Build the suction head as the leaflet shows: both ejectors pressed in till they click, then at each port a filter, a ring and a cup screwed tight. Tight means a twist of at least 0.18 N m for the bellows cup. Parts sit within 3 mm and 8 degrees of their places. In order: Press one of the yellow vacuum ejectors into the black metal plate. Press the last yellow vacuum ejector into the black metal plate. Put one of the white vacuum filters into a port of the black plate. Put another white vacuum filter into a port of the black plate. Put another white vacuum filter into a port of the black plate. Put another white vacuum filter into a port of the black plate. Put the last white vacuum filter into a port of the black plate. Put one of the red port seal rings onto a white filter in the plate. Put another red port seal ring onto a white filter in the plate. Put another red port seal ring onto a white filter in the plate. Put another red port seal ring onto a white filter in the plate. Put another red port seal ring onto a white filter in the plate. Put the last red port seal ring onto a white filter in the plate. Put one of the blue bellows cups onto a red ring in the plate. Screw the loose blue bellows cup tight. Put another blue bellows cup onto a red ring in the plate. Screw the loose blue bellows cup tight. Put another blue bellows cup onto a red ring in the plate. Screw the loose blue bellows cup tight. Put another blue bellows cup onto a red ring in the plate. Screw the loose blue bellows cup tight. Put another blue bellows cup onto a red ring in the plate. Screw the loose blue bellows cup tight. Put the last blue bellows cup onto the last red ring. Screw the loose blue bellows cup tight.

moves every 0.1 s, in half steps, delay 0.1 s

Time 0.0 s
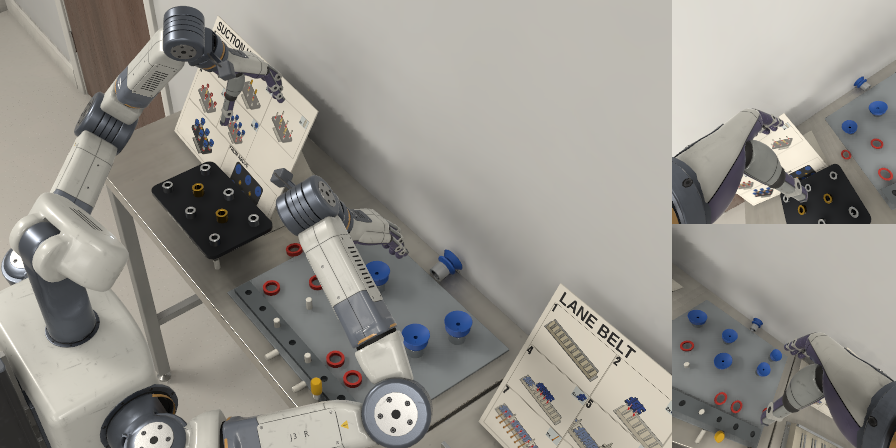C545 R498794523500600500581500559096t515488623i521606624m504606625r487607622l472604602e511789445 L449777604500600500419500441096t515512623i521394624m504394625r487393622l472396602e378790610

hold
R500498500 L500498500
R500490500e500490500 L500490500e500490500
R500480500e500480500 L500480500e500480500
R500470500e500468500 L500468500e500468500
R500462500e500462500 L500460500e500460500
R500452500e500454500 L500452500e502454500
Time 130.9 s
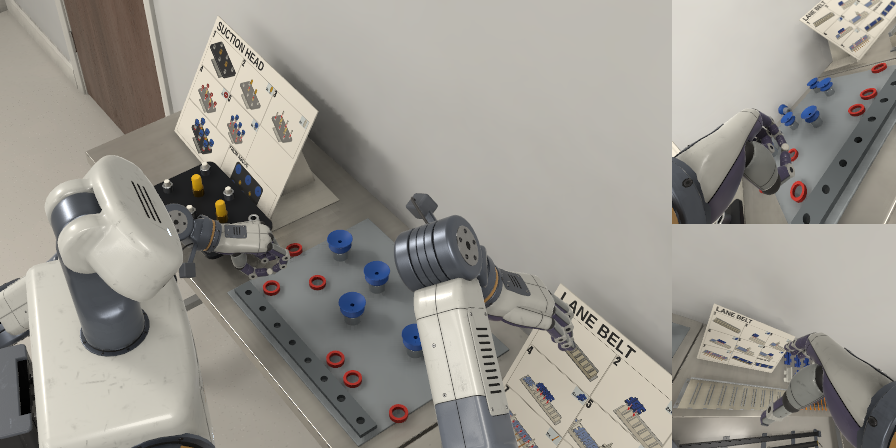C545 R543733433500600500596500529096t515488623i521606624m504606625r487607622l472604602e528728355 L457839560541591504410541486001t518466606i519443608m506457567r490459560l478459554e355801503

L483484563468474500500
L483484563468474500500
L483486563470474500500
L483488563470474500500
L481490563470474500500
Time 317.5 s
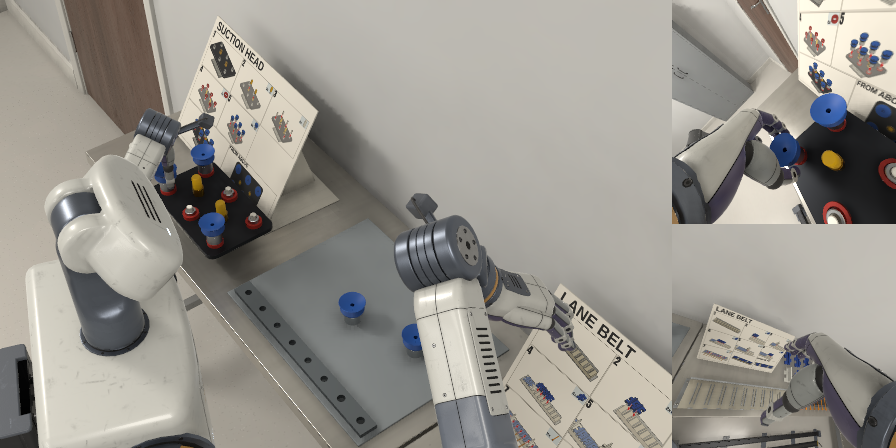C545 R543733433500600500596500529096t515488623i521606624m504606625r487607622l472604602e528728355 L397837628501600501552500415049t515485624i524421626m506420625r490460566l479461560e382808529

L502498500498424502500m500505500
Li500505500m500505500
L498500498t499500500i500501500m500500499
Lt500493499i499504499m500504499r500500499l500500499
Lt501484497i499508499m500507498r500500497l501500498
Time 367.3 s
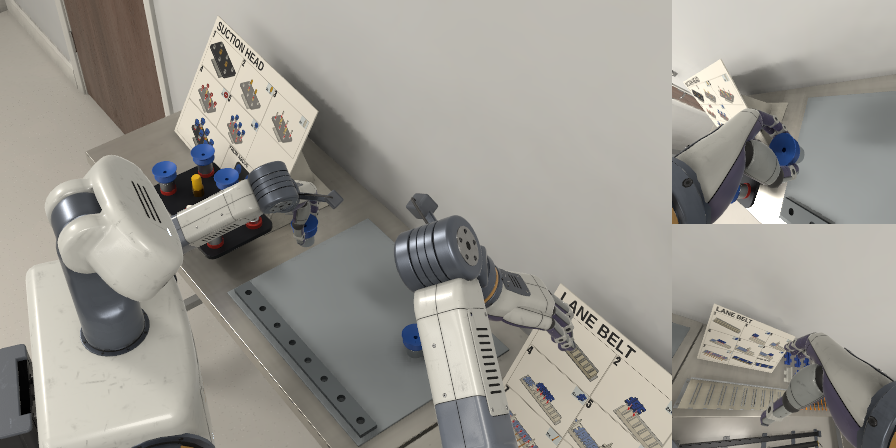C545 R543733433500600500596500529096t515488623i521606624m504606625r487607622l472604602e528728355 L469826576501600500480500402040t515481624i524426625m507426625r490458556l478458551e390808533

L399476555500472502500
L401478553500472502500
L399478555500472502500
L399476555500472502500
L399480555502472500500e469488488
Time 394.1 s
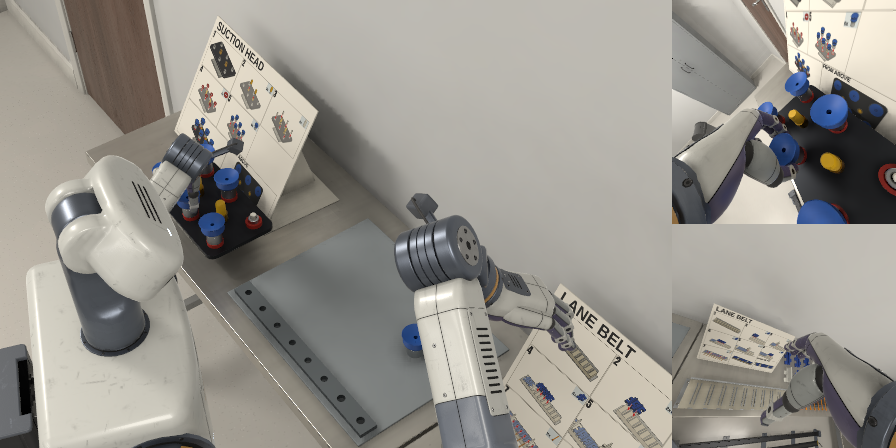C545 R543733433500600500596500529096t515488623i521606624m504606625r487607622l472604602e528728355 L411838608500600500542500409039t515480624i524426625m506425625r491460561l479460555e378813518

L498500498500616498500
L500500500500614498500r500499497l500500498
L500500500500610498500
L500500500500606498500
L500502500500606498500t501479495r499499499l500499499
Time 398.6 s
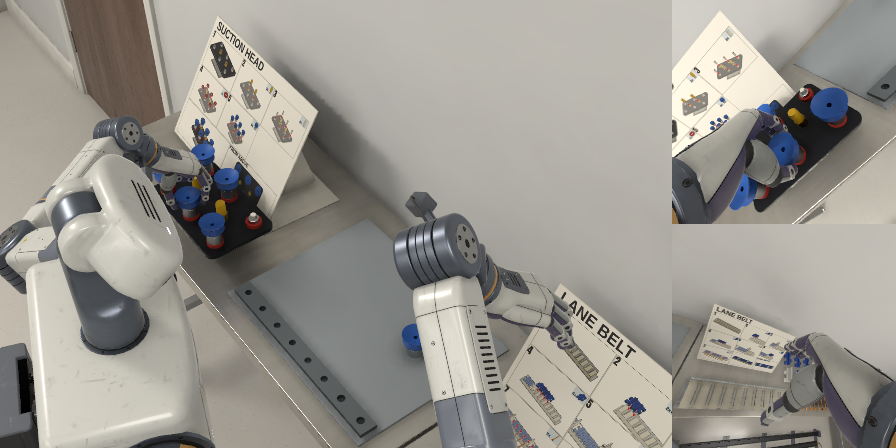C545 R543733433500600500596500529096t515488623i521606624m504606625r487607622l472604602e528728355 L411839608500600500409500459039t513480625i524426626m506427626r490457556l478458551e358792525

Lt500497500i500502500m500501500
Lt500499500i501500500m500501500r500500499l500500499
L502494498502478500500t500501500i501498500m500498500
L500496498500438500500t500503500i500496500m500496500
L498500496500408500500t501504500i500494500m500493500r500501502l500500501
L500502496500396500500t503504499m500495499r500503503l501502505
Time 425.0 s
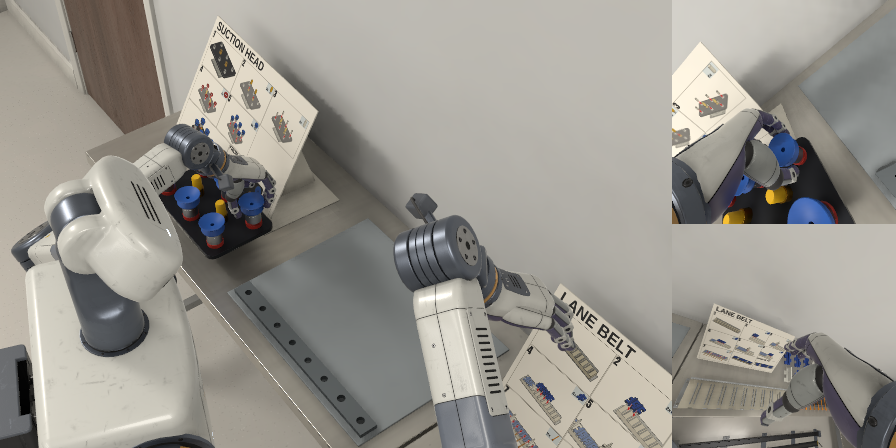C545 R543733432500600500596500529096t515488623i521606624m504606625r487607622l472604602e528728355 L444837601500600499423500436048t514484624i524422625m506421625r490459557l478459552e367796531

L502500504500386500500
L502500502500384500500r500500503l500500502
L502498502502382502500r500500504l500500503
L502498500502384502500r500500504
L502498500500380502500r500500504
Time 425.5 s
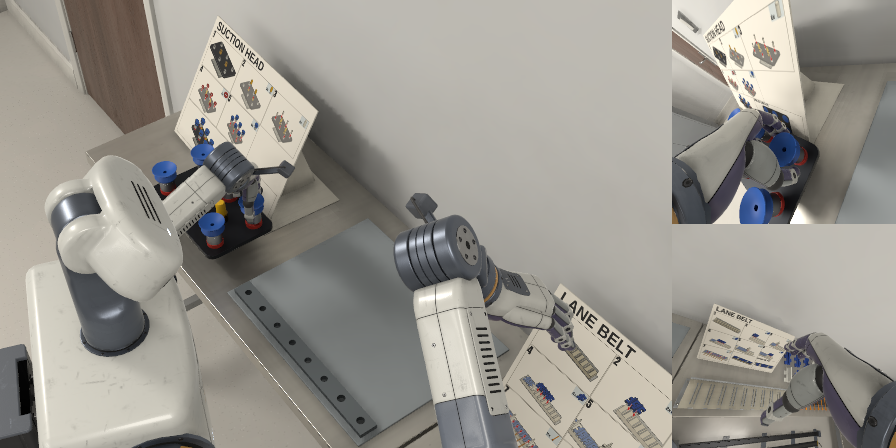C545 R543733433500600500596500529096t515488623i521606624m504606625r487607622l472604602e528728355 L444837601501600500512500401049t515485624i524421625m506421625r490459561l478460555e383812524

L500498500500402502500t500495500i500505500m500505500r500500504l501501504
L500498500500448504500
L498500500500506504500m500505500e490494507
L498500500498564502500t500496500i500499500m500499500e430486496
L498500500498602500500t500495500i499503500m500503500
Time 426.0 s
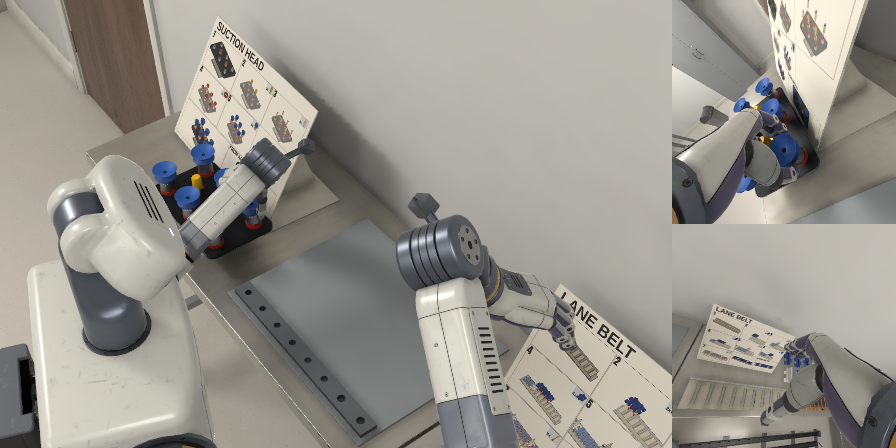C545 R543734433500600500596500529096t515488623i521606624m504606625r487607622l472604602e528728355 L444837602500600500546500411043t515482624i524424625m506425625r490460566l479461560e396816526

L498500500500616500500t500486498i499507499m500506498r500500497l500500497
L500500500500618498500t501480496i499512498m500511497
L500500500500618498500e398438505
L500500500500616498500t501480495i499512498m500512497r500500497l501500498
L500498500500612498500l501499498
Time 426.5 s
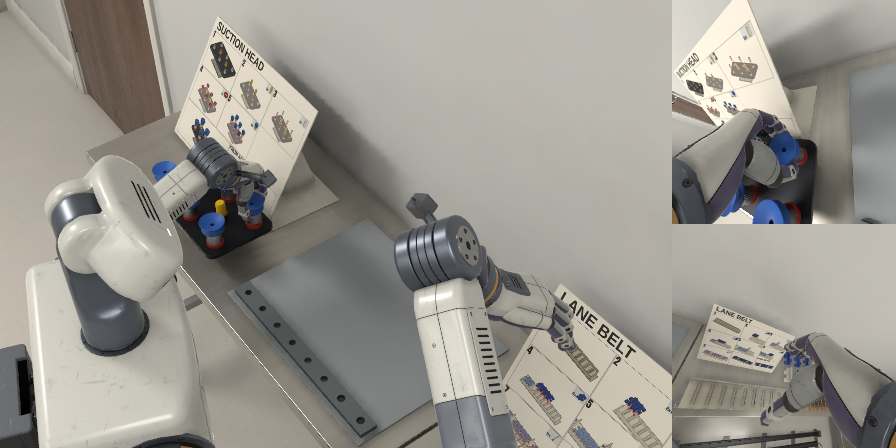C545 R543733433500600500596500529096t515488623i521606624m504606625r487607622l472604602e528728355 L444837601499600499458499409040t515480624i524425625m506425625r490460563l479461557e375807525

L500498500500610498500t501480495r500500497l501499498
L500498500500608498500r500500497l500500498e488448547
L500498500500600496500t501486497i499508499m500508498r500500498l500500499
L502498500500560496500t501496500i500502500m500503500r500500501l500500501
L502498498500514498500t500501500i500498500m500499500
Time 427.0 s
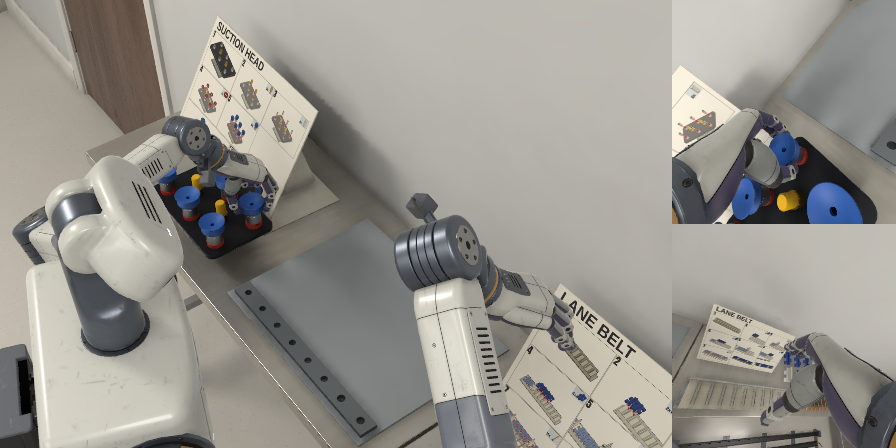C545 R543733433500600500596500529096t515488623i521606624m504606625r487607622l472604602e528728355 L444837602500600499402500478040t515480624i524425625m506425625r491460559l479460554e367792536

L500498498500458500500t500503500i500496500m500496500
L500500498500418500500i500495500m500495500
L500500498500398500500t501502500i500497500m500497500
L500500500500392500500t501502500i500499500m500499500r500500501e516554457
L502498502502390500500t500502500r500500502l500500502
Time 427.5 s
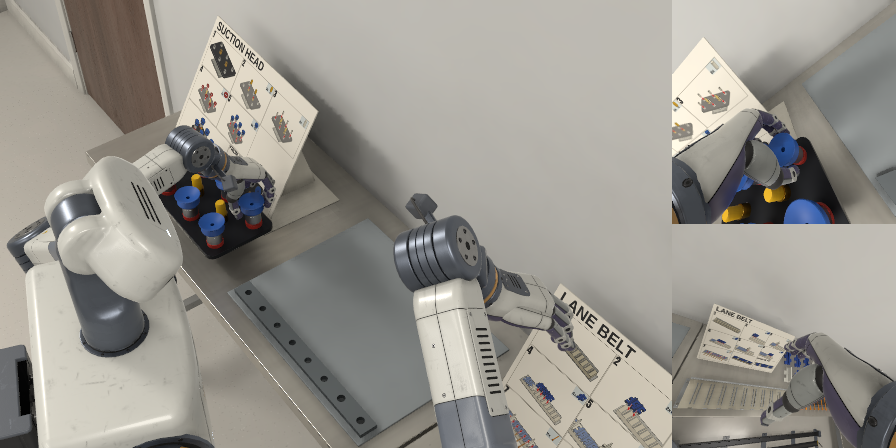C545 R543733432500600500596500529096t515488623i521606624m504606625r487607622l472604602e528728355 L443837601500600499434499425048t515484624i524421625m506421625r491460561l479460555e367798529

L502500502502386500500l500501503
L502500502502384500500r500500502
L500500502500380502500r500500502l500501502
L500498502500382502500
L502498500500384502500t500498500i499503500m500502500r499500502l500500501e617528522
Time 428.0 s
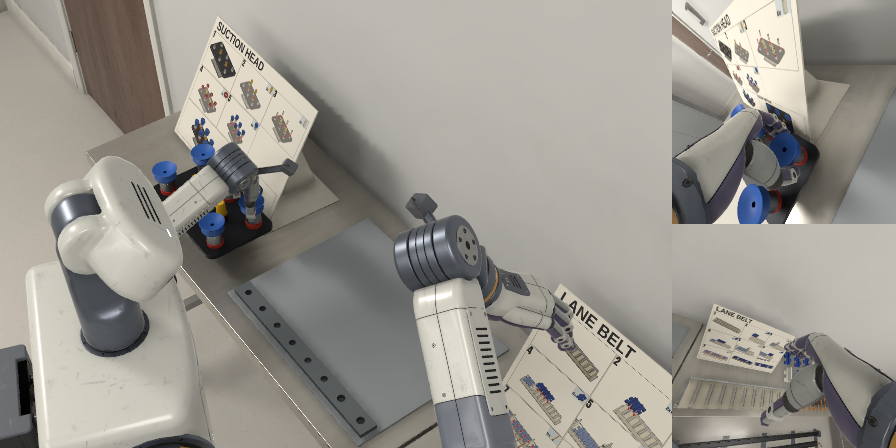C545 R543733432500600500596500529096t515488623i521606624m504606625r487607622l472604602e528728355 L444837601501600500519500402049t515485624i524421625m506421625r491460564l479461559e383811526

L502498500500416502500t500495500i499505500m500505500
Li500505500m500505500
L498502500498524502500t500496500i500505500m500505500
L498502500498576502500t500499500i500501500m500501500
L498500498500608502500t501490498i499505499m500504498r500500499l500500499e389470484
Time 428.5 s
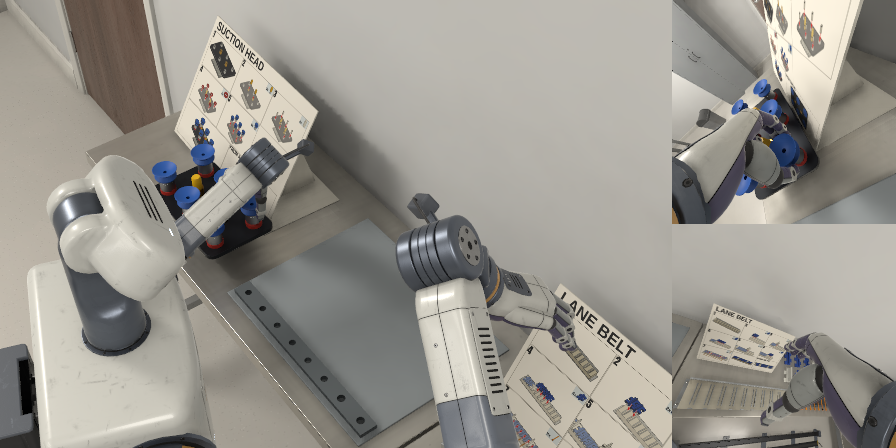C545 R543733433500600500596500529096t515488623i521606624m504606625r487607622l472604602e528728355 L444837602500600500542500409043t515483624i524425626m506425626r490460566l478461559e393814528

L498500498500618500500t501482496i499508498m500507497r500500497l501500497
L500500500500618498500t501478495i499511498m500509497
L500500500500618498500t500480496m500509498r500500497
L500500500500614498500t501480496i499512498m500510498r500500497l501499498
L500500500500610498500l501499498
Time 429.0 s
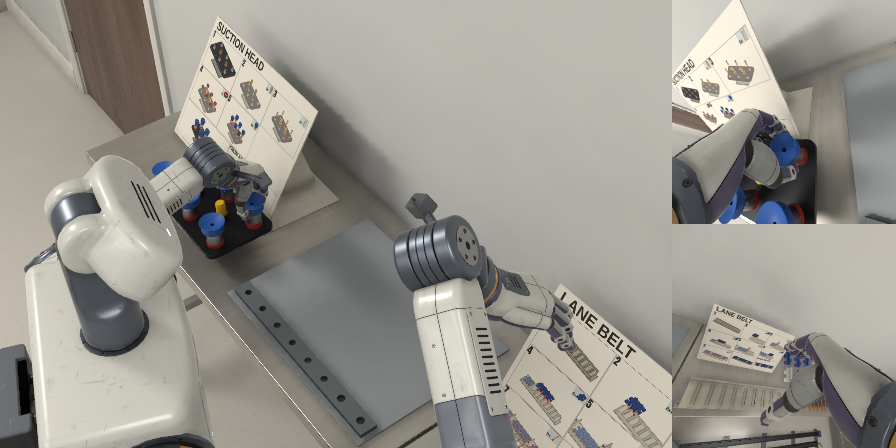C545 R543733433500600500596500529096t515488623i521606624m504606625r487607622l472604602e528728355 L444837601500600500452499412040t515480624i524425625m506425625r490460563l479461557e372803527

L500500500500608498500r500500497l500500498
L500500500500606498500r500499497l500500498e498450548
L500498500500588498500t501488498i499507499m500506499r500500499l500500499
L502498498500550498500t500498500i500501500m500501500r500500501l500500501
L502498498500500498500t500502500i500498500m500498500
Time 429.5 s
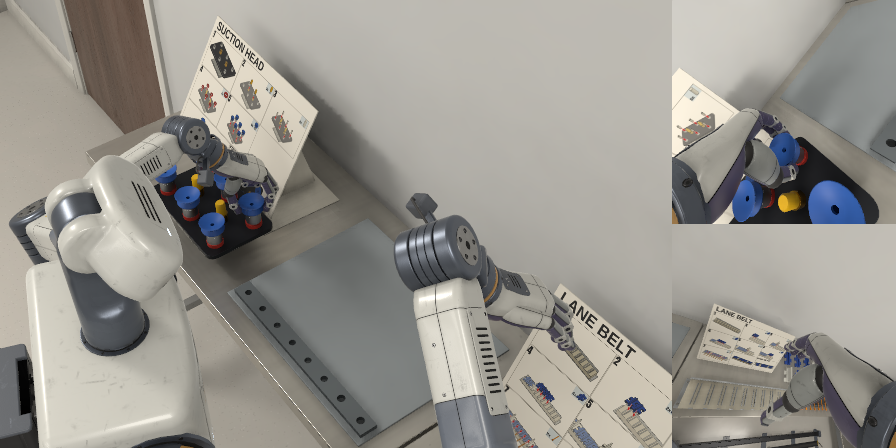C545 R543733433500600500596500529096t515488623i521606624m504606625r487607622l472604602e528728355 L444837602500600500402500481041t515481624i524425625m506425625r490460560l479460554e367788538

L500500498500448500500t500503500i500496500m500496500e496536466
L498500498500414500500t501502500i500496500m500496500e497552448
L500500500500396500500t501502500
L502498500500392500500e524556459
L502500502502388500500t500502500r500500502l501500502
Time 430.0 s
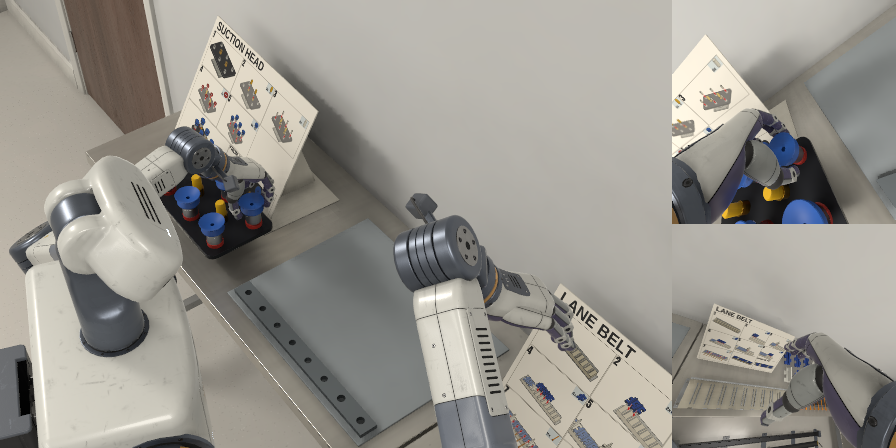C545 R543733432500600500596500529096t515488623i521606624m504606625r487607622l472604602e528728355 L444837601500600499437499422048t515484624i524421625m506421625r490460561l478460555e368799528

L502500502502386500500
L502498502502382500500r500500502
L502498502500382502500r500500502l500500502
L502498502500382502500r500500502
L500498502500388502500t500495500i500505500m500505500r500500503l500501502
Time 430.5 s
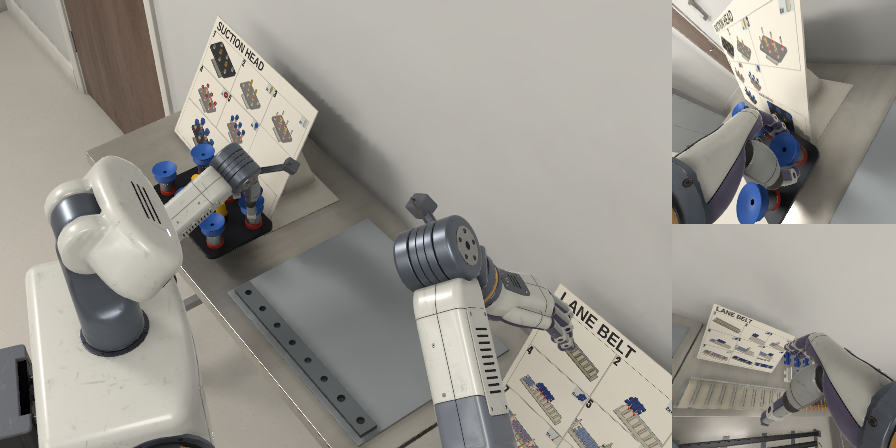C545 R543733432500600500596500529096t515488623i521606624m504606625r487607622l472604602e528728355 L444837601501600500523499403050t515485624i524421625m506421625r490460564l479460558e385812525

L500498500500424502500e577510518
Li500505500m500505500
Lt500496500i500501500m501500500
L498500498500500502500t501494499i499503499m500503499
Lt501486497i499507499m500507498r500500497l500499498
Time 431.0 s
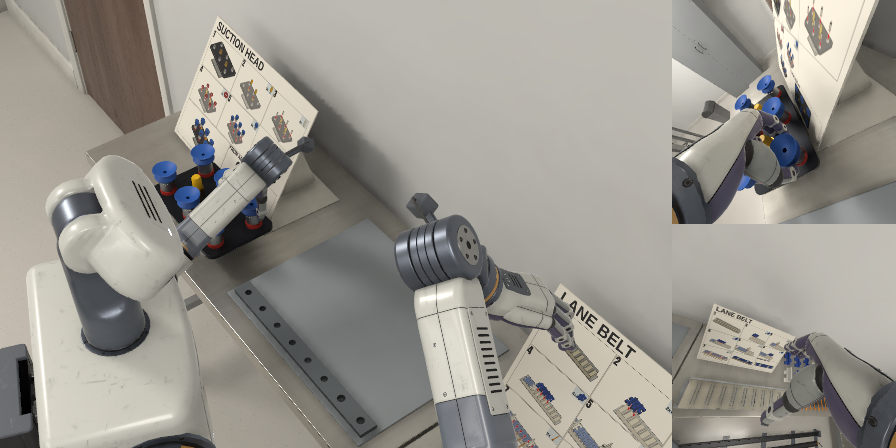C545 R543733433500600500596500529096t515488623i521606624m504606625r487607622l472604602e528728355 L444837602501600500562500421043t515482625i524425625m507424626r490460566l479461559e401815528

Lt502478495i499511498m499511497l501500497
Lr500500497l501499497
L500498502500520500500t501479495i499512498m500511497r500500497l501499497
L500500502500564500500r500500497
L498500500500600500500l500500498
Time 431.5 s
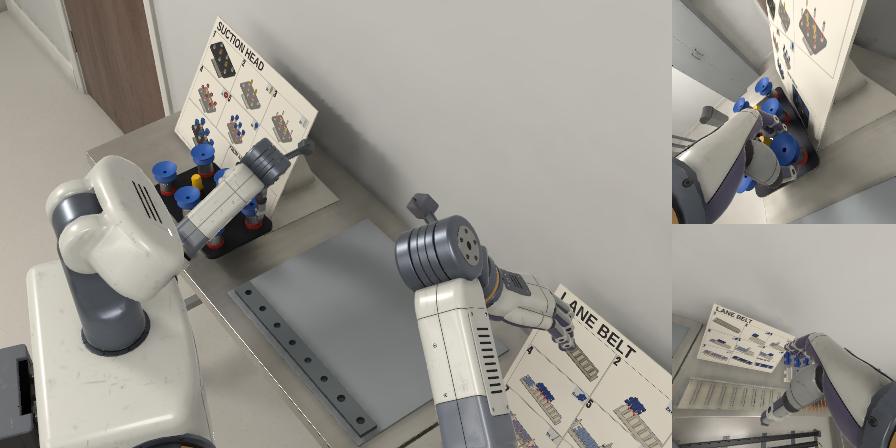C545 R543733433500600500596500529096t515488623i521606624m504606625r487607622l472604602e528728355 L444837602500600500546500411039t514480624i524426625m506426625r490460561l479460555e395815527

L498500500500614498500r500500497l500500498e383462486
L500500500500618498500
L500500500500618498500r500499497l500499498
L500500500500614498500
L500500498500612498500
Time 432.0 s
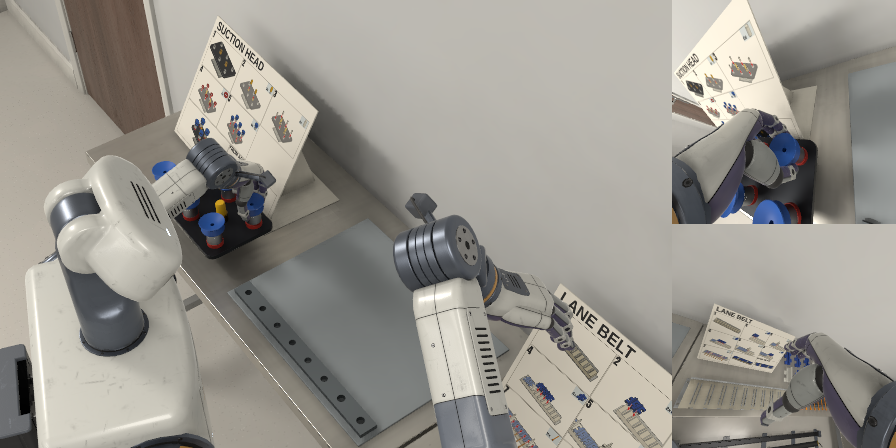C545 R542733433500600500596500529096t515488623i521606624m504606625r487607622l472604602e528728355 L444837602500600500457499410039t514480624i524426625m506426625r490460558l479459553e373805526

L500500498500608498500t502479495r500499499l500499499
L500500498500604498500e490446547
L500500500498596498500t503484497i499509499m500508498
L500498498498562498500t501495499i499503499m500503499
L502498498500518498500t500501500i500499500m500499500r500501500l500501501
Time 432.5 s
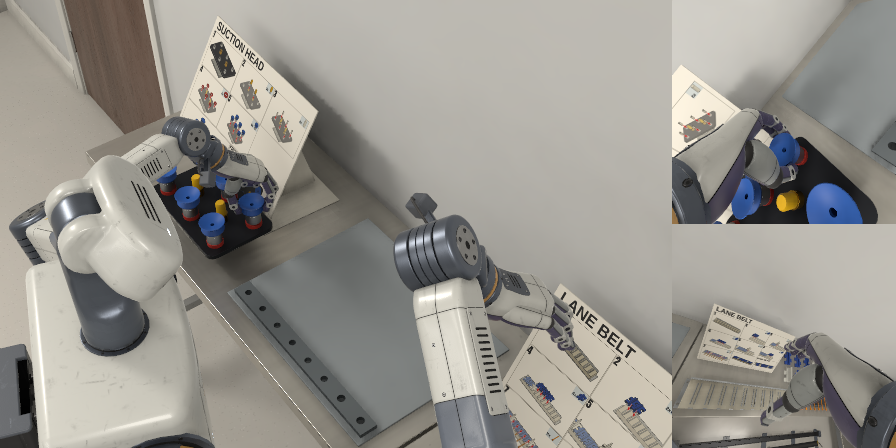C545 R543733433500600500596500529096t515488623i521606624m504606625r487607622l472604602e528728355 L444837602500600499402500480040t514480624i524426625m506425625r490459557l478458551e367789538

L500500498500464500500t500503500i500497500m500497500e495524474
L500500498500420502500t500503500i500495500m500495500e497550450
L500500498500398500500
L502498500502394500500i500498500m500498500e520560451
L500500500500390500500t501501500r500501502l501501502
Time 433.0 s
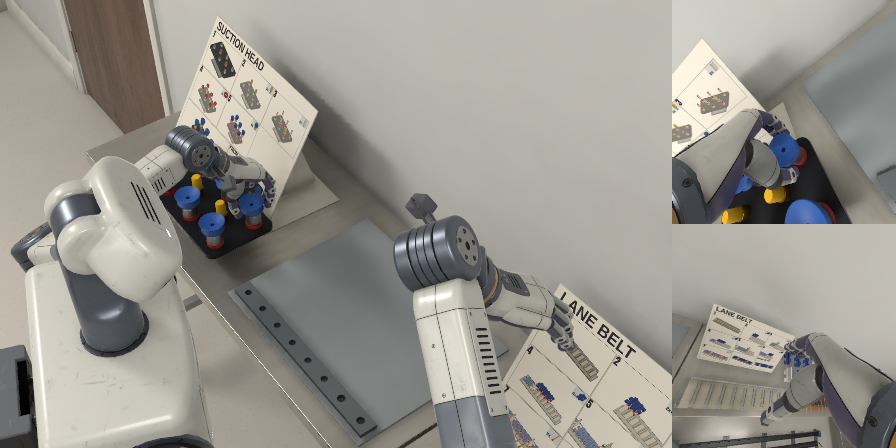C545 R543733432500600500596500529096t515488623i521606624m504606625r487607622l472604602e528728355 L444837601500600499426500433049t514484624i524421625m506420625r491460557l478459552e367797530

L500500502500386500500t501501500r500499505l501502503
L502500502502384502500r500500505l501501505
L502500502502382502500i499500500r500501504
L502498502500382502500r500501503l500500503
L500500500500384502500t500499500i499501500m500501500r499500504l500500503
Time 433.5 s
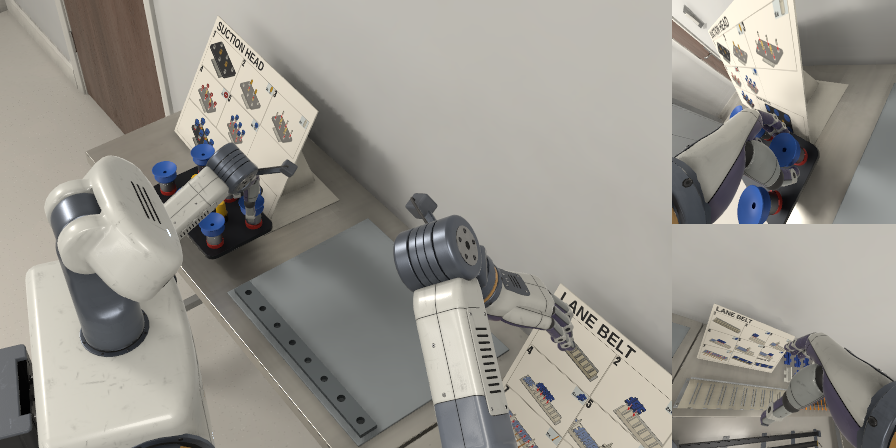C545 R543733432500600500596500529096t515488623i521606624m504606625r487607622l472604602e528728355 L444837601502600500527500404050t515485624i524421625m506420625r491461563l479461557e390814525

L502498500500410502500t500495500i500505500m500505500
hold
L498500500500518502500i500505500m500505500e476492503
L496500500500572502500t500501500i500501500m500501500
L496500500500606502500t501492499i500504499m500503499r500500499l500500499
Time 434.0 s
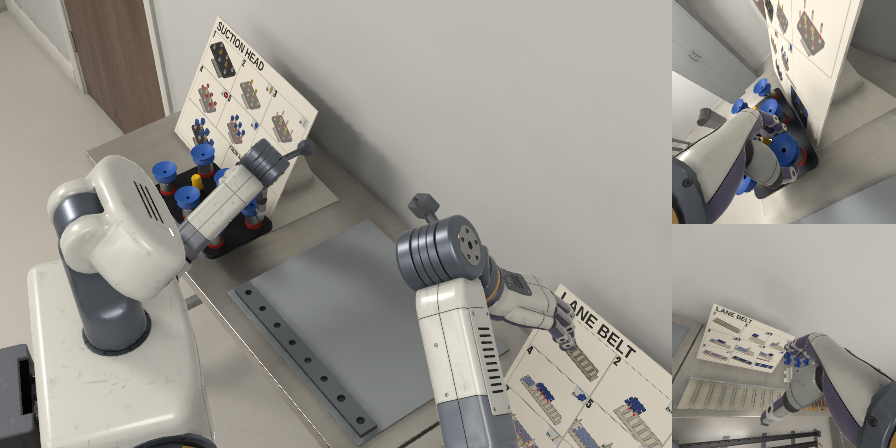C545 R543734433500600500596500529096t515488623i521606624m504606625r487607622l472604602e528728355 L444837602501600501551500414043t515482624i524424625m506425625r490460566l479461560e400816527

L498500498500616500500t501483497i499507499m500506498r500500497l500500497
L502500500500618498500t501478495i499510498m500509497l501500497
L502500500500618498500i499511498r500500497
L502500500500616498500t501479496i499512498m500510498r500500497l501499498
L500498500500610498500l501499498
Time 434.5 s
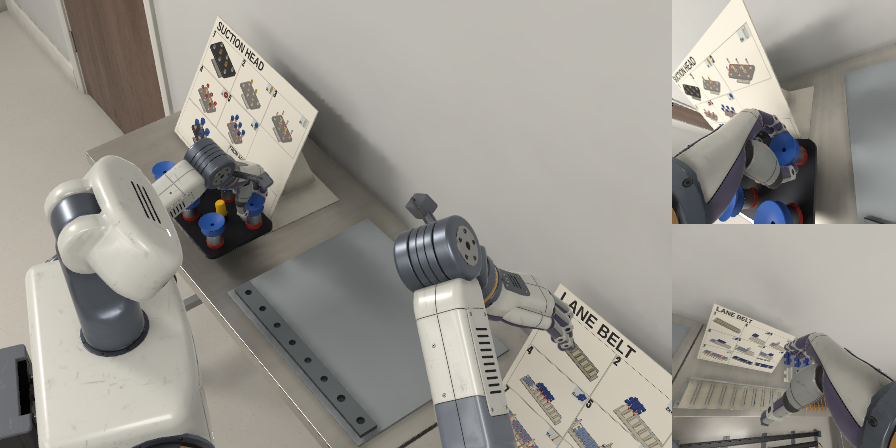C545 R543733433500600500596500529096t515488623i521606624m504606625r487607622l472604602e528728355 L444837601500600500454499411039t514479624i524425625m506425625r490460563l479461557e374806525

L500498500500606498500r500500497l500500498
L502500500500604498500t503480495m500511497r500499497l500500498
L502500500500592498500t502487497i499508499m500507498r500500499
L502498498500554498500t500497500i500501500m500501500r500500501l500500501
L502498498500506498500t500501500i500498500m500498500
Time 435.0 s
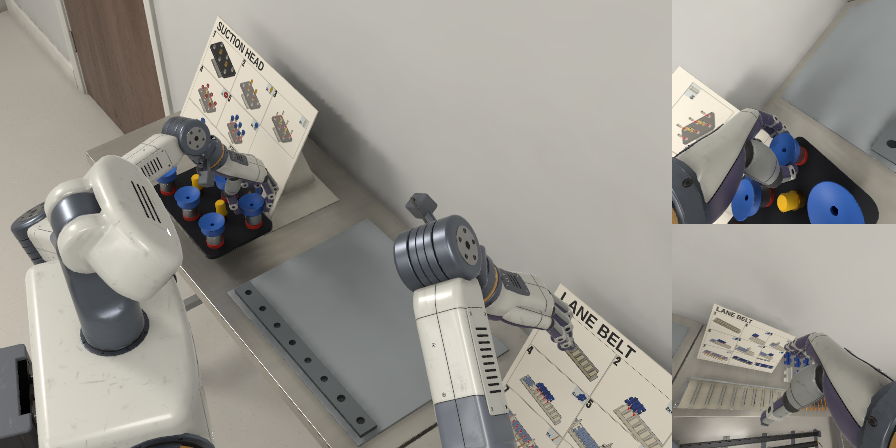C545 R543733433500600500596500529096t515488623i521606624m504606625r487607622l472604602e528728355 L444837602500600500402500481040t514481624i524425625m506426625r490460560l478460554e367790538

L500500498500450500500t500503500i500496500m500496500e498536464
L500500498500412500500t501503500i500495500m500495500e501560444
L500500498500394500500
L500498500500392500500t500503500i500499500m500499500r500500502l501500501e528562455
L502500502500388500500t501502500l500500502
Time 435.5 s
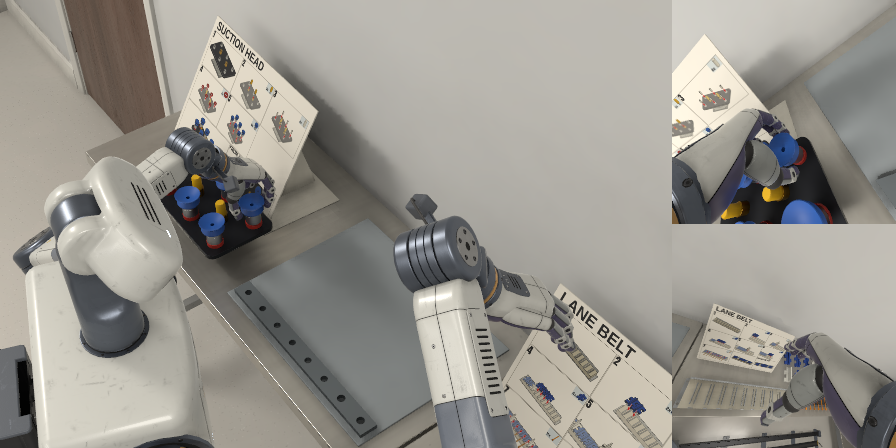C545 R543733432500600500596500529096t515488623i521606624m504606625r487607622l472604602e528728355 L444837601500600499436499423049t514485625i524420625m506420625r490460561l478460556e369802527

L502500502502384500500t501501500r500499503l501501503
L502498502502382502500r500500502
L502498500502380502500r500500502l500500502
L502498502500380502500r500500502
L500500500500386502500t500495500i500505500m500505500r500500502l500500501
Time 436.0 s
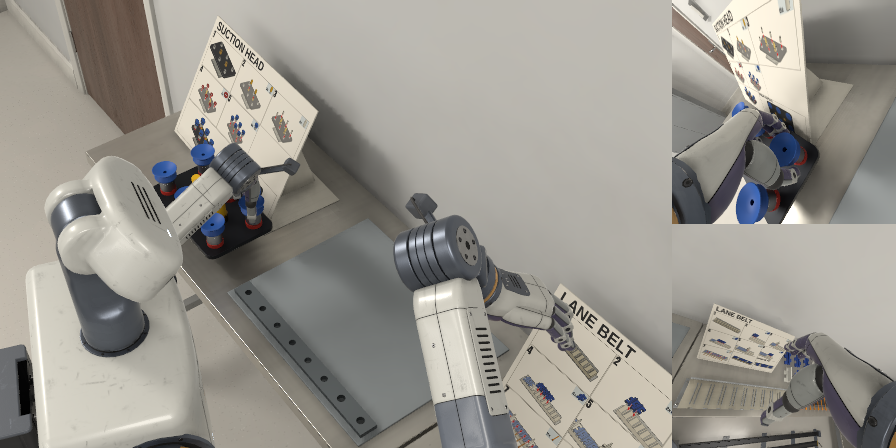C545 R543733432500600500596500529096t515488623i521606624m504606625r487607622l472604602e528728355 L444837601501600500523500403050t515486624i524421625m506421625r490460564l479461559e387814524

L500498500500424502500
L500498500500474502500t500495500i500505500m500505500e525498511
L498500500500536502500t500499500i499500500m501500500
L498500500500584502500t501493499i499503499m500503499r500500499
L498500498500610500500t501485497i499507499m500507498r500500497l501500497e387472486
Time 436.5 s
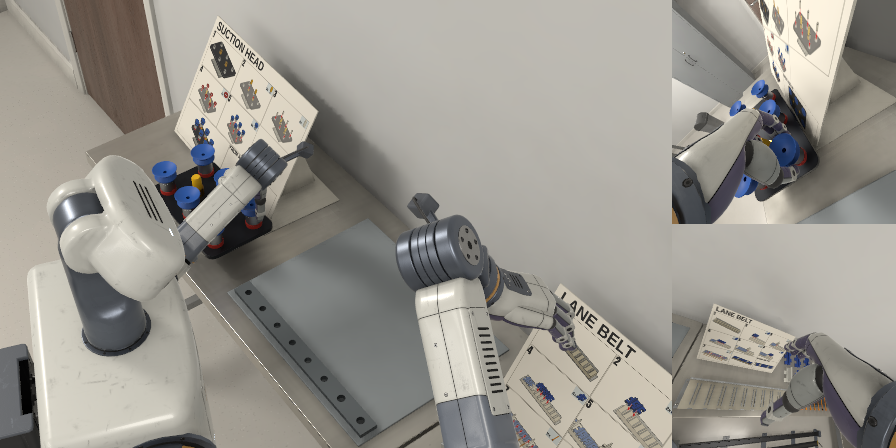C545 R543733433500600500596500529096t515488623i521606624m504606625r487607622l472604602e528728355 L444838602500600500537500407043t515482625i523424625m506424625r490460566l479461560e394816525

L500498500500616500500t502478495i499512498m500510497
L500498500500618498500t501480495m500510497r500500497
L500498500500620498500t501480495i499513498m500511497r500500497l501500497
L500496500500614498500
L502496500502612498500r500500497
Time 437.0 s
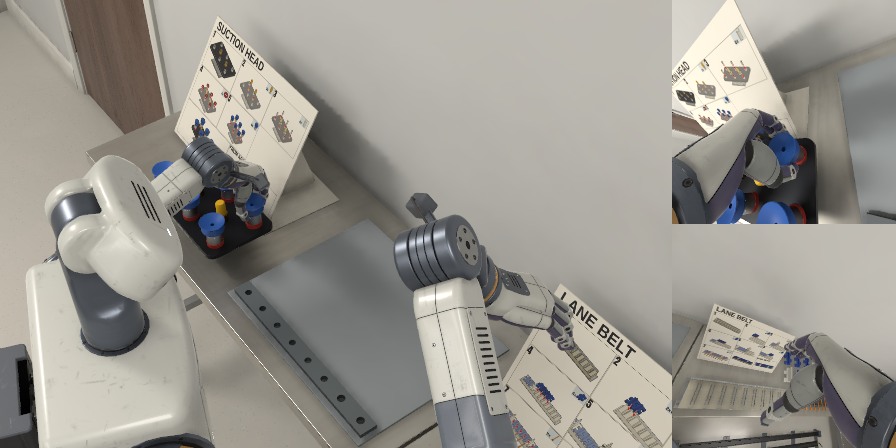C545 R543733433500600500596500529096t515488623i521606624m504606625r487607622l472604602e528728355 L444838601499600499448499414039t515479624i524425625m506425625r490460562l479461556e373806525

L502496500500612496500r500500497l500500498
L500496500500608496500t501482496i499511498e503450552
L502496500500578496500t501492499i500505499m500505499r500499500
L502496498t501500500i500499500m500499500r500500502l500500501
L500496498500478500500t500502500i500497500m500497500
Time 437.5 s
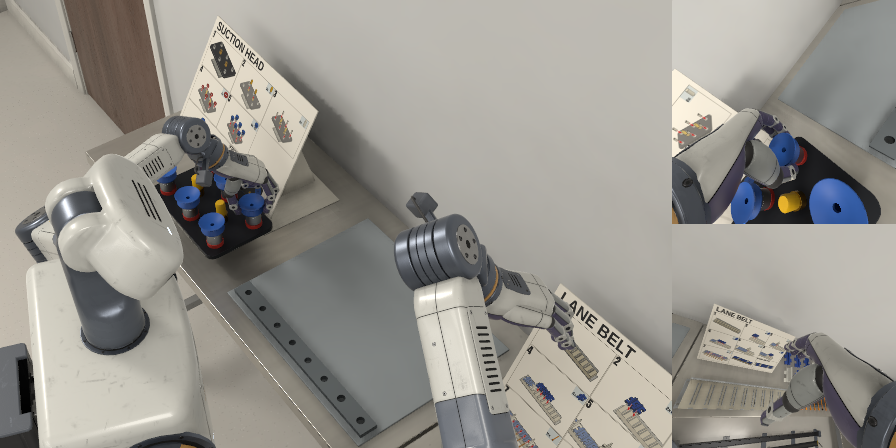C545 R543733433500600500596500529096t515488623i521606624m504606625r487607622l472604602e528728355 L444838602500600499402500481041t515481624i524425625m506426625r491460560l479461553e368791537

L500498498500432500500t500503500i500495500m500495500
L500498498500404500500
L500500498500396500500m500499500e506550456
L502500500502394500500t501502500r500500502l500500502
L502500502502392500500m501500500
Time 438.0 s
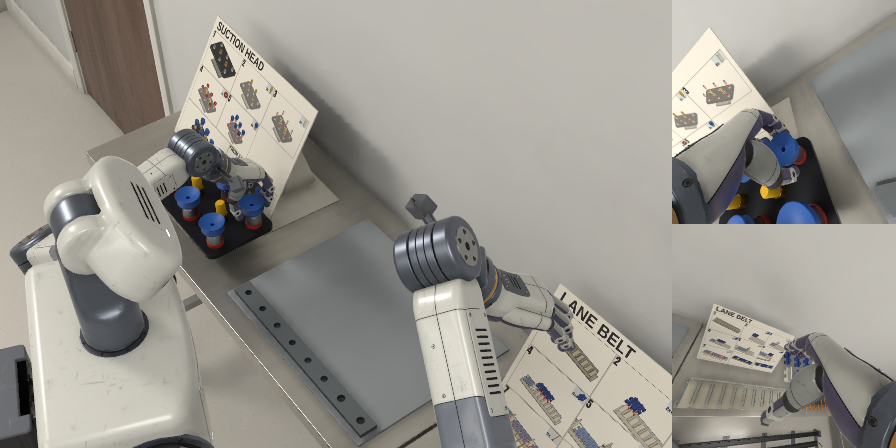C545 R543733432500600500596500529096t515488623i521606624m504606625r487607622l472604602e528729355 L444838601501600499443500418048t515484624i524421625m506421625r491460561l479461555e368801527

L502500502502394502500
L500500502500394502500r500500502l500500502
L500500500500394502500
L500500500500396502500t500497500i500502500m500502500r499499503l500500503
L502500500500422502500t500495500i500505500m500505500
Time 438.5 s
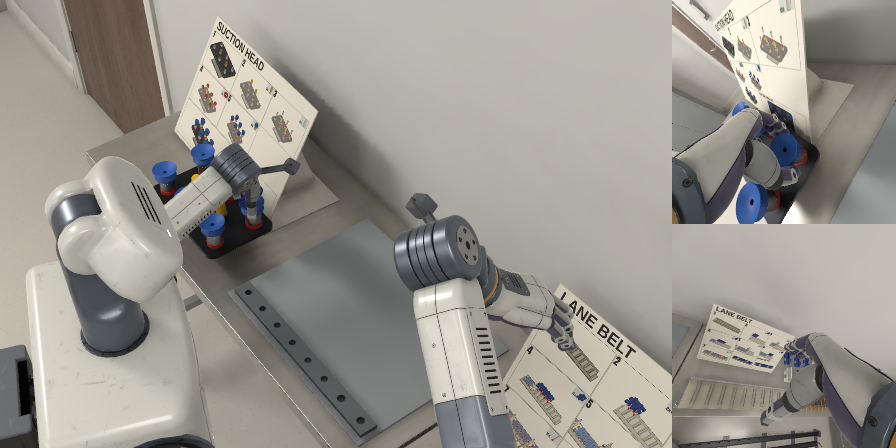C545 R543733433500600500596500529096t515488623i521606624m504606625r487607622l472604602e528728355 L444837601501600500523500403049t515485624i524421625m507421625r491460564l478461558e384812525

hold
Lt500496500i500505500m500505500r500500501
Lt500499500i500501500m500501500
Lt500491499i499504499m499504499r500500499l501500499
Lt501482497i499508499m499508498r500500497l501500497
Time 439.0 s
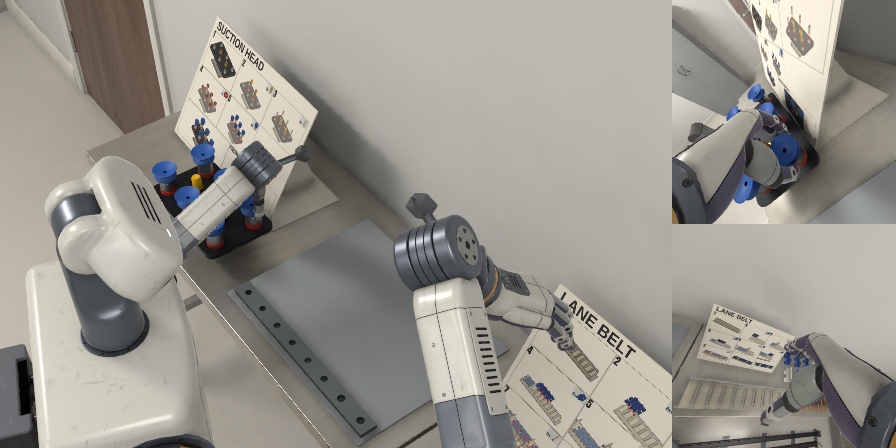C545 R542733433500600500596500529096t515488623i521606624m504606625r487607622l472604602e528728355 L444837602501600501546500411043t515482624i524425626m507424625r490460566l478461560e395815527

Lt501478495i498510498m499510497
L498500500500514500500r500500497
L498500500500554500500t501479495i499512498m500512497r500500497l501500497
L498500500500594500500e403466489
L498500500500614500500i499512498r500500497
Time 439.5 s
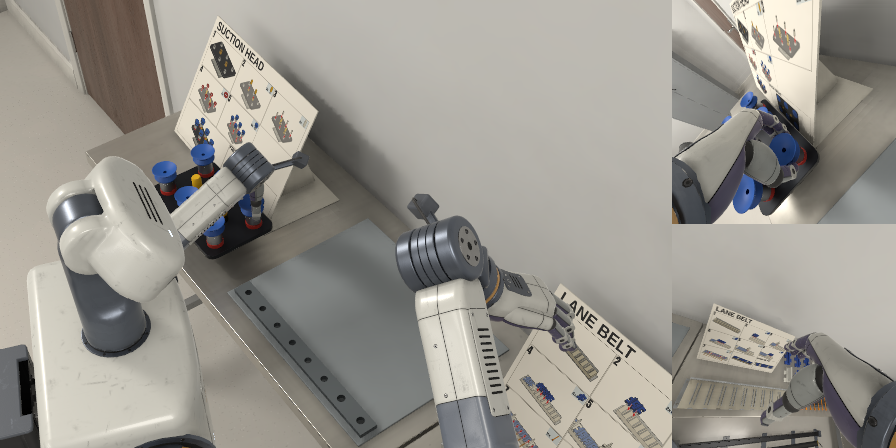C545 R543733432500600500596500529096t515488623i521606624m504606625r487607622l472604602e528728355 L444837601500600500513500401039t515480624i524426625m506426625r490460561l479461555e385812526

L498500500500618498500m500511497r500499497l500500498
L500502500500618498500
L500500500500616498500
L500500500500608498500r500499498l500499498
L500500500500602498500e484444545
